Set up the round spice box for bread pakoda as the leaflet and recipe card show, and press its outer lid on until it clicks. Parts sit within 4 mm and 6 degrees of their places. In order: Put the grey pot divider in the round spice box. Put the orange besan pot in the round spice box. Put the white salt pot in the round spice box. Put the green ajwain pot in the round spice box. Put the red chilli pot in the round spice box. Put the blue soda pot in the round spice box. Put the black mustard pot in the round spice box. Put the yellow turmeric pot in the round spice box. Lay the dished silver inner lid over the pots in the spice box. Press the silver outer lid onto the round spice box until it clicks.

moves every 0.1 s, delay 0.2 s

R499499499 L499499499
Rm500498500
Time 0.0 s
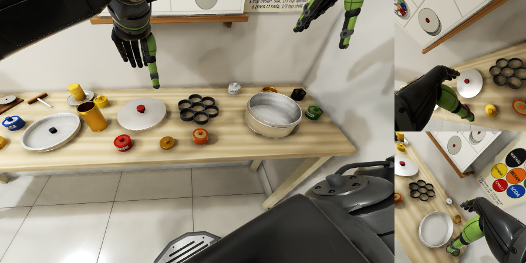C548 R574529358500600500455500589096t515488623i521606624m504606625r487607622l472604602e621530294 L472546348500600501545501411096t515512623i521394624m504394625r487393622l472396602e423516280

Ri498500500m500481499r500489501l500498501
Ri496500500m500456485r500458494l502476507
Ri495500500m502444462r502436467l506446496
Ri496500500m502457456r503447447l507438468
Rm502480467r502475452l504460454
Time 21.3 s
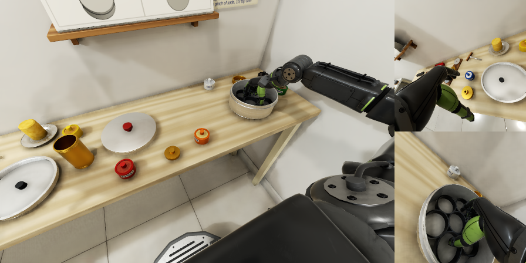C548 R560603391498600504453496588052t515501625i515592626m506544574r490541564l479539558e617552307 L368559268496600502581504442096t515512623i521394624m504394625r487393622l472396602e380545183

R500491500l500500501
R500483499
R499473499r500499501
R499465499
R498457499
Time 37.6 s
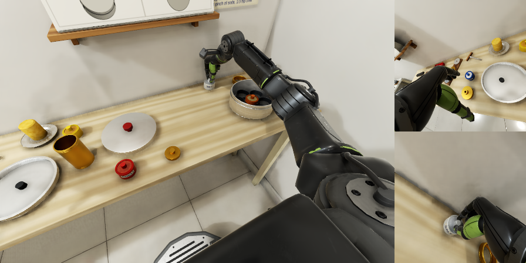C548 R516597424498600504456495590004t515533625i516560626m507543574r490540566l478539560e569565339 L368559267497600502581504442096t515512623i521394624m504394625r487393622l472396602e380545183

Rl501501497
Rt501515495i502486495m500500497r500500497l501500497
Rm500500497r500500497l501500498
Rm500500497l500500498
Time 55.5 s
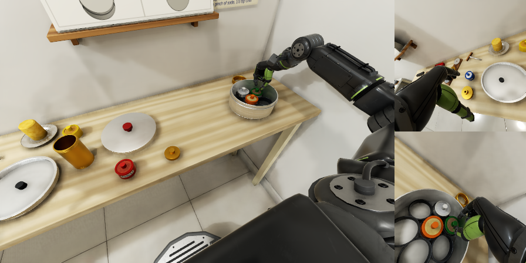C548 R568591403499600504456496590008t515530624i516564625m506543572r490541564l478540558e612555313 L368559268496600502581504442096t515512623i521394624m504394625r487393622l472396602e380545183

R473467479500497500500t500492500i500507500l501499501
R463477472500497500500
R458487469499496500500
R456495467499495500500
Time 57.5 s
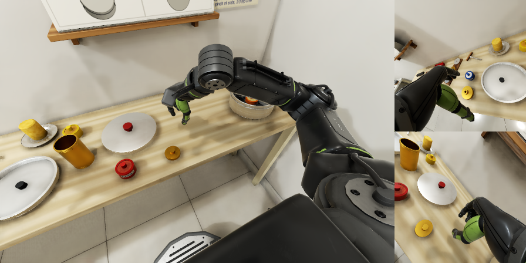C548 R484581338497600503424496565020t515522624i515571625m506543574r490540566l479539560e572564338 L368559268496600502581504442096t515512623i521394624m504394625r487393622l472396602e380545183

R457506467500495501500
R458507467500495500500
R459508468500495500500e450501499
R463509471
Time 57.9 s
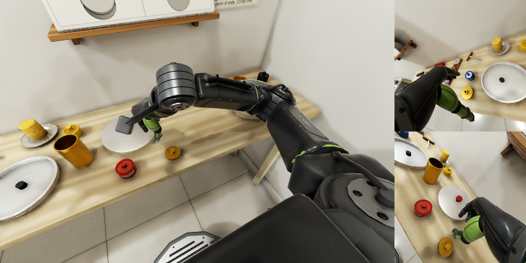C548 R465584324497600503420496559020t515522624i515571625m506543574r490540566l479539560e550567340 L368559268497600502581504442096t515512623i521394624m504394625r487393622l472396602e380545184

R468509475500498501500
R477508481500498501500
R485507487
R493503494
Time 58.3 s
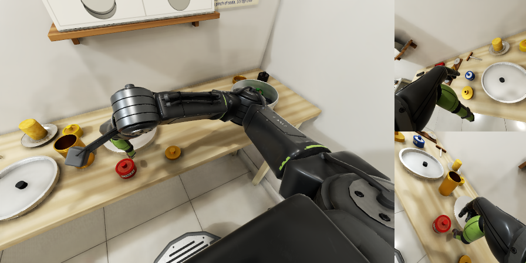C548 R451588313497600503417496556020t515522624i515571625m506543574r490540566l479539560e534568338 L368559268497600502581504442096t515512623i521394624m504394625r487393622l472396602e380545184

hold
R501499500
hold
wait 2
R502499500
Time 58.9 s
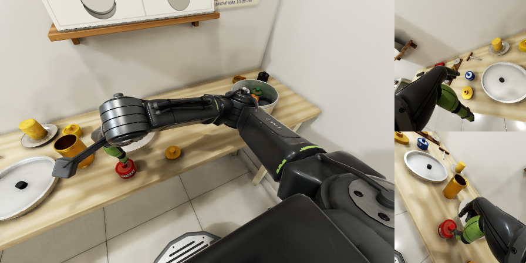C548 R449589311496600503417495556020t515522624i515571625m506543574r490540566l479539560e531568337 L368559268497600502581504442096t515512623i521394624m504394625r487393622l472396602e380545184

R503499500
hold
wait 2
R502503498
R503507496
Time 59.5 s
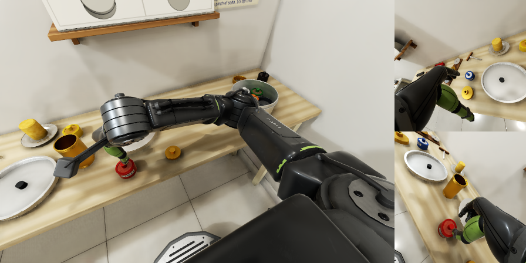C548 R449589311496600503417495556020t515522624i515571625m506543574r490540566l479539560e532568337 L368559268497600502581504442096t515512623i521394624m504394625r487393622l472396602e380545184

R503512496
R503514497
R502512499
R502507500
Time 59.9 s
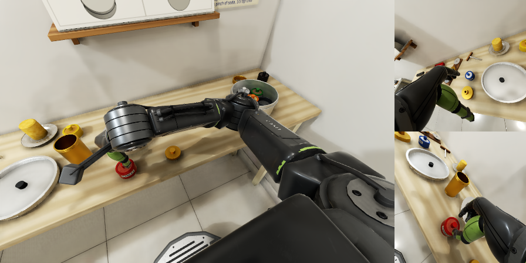C548 R450593310496600503417495556020t515522624i515571625m506543574r490540566l479539560e532570337 L368559268497600502581504442096t515512623i521394624m504394625r487393622l472396602e380545184

R501503500
hold
hold
Rt500504500i500496500
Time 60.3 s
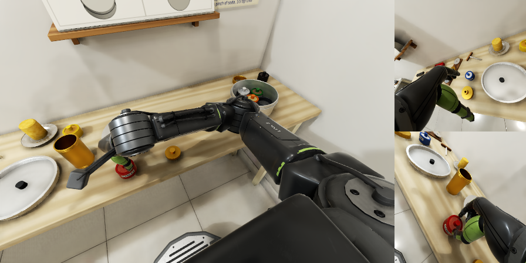C548 R450596310496600503417495556020t515522624i515571625m506543574r490540566l479539560e534573337 L368559268497600502581504442096t515512623i521394624m504394625r487393622l472396602e380545184

hold
Rt500504500i500496500
Rt500504500i500496500
Ri500496500
Rt500503500i500496500
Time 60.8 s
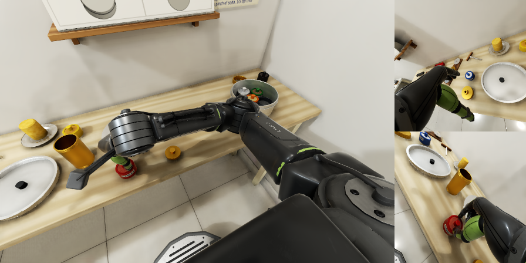C548 R450596310496600503417495556013t515527624i515567625m506543574r490540566l479539560e533573337 L368559268497600502581504442096t515512623i521394624m504394625r487393622l472396602e380545184

Rt500503500i500496500
Rt500504500i500496500
Ri500495500
Rt499503500i500495500
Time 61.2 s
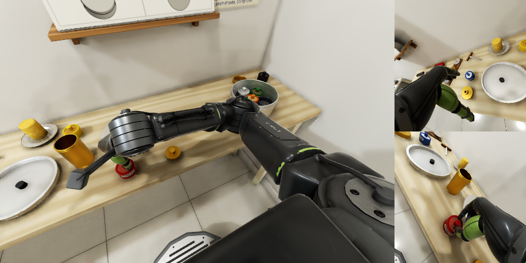C548 R450596310496600503417495556007t515531624i515563625m506543574r490540566l479539560e533573337 L368559268497600502581504442096t515512623i521394624m504394625r487393622l472396602e380545184

Rt500504500i501495500
Rt500499500i500499500
Rt501505499i501494498l500500499
Rt501510497i502489496m500500497r500500497l500500498
Rt501515495i502486495l501500497
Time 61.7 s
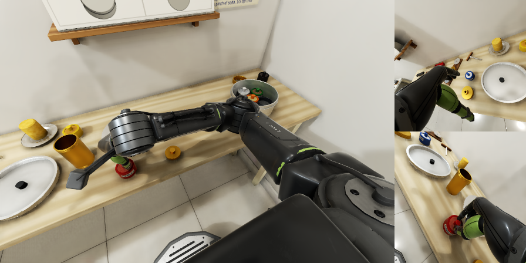C548 R450596310496600503417495556005t515532625i516560626m506543574r490540566l479539560e533573337 L368559268497600502581504442096t515512623i521394624m504394625r487393622l472396602e380545184

Rm500500497r500500497
Rt501514495m500500497r500500497l501501497
Ri502486495m500500497r500500497
Rm500500497r500500497l500500498
R501497500m500500497r500500497l500500498
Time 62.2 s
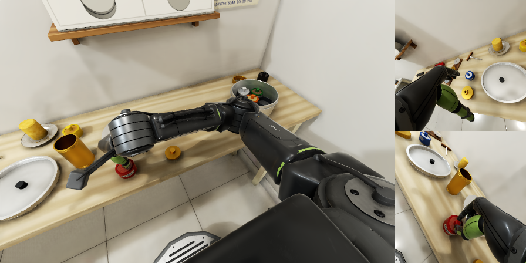C548 R450596310496600503417495556002t515534624i516558625m506544571r490540562l479539556e533573337 L368559268497600502581504442096t515512623i521394624m504394625r487393622l472396602e380545184

R502490500
R503481501500501500500m500500497r500501498l500501498
R509471506500503500500
R516465512500505500500m500500497r499501498l500501498e507478508
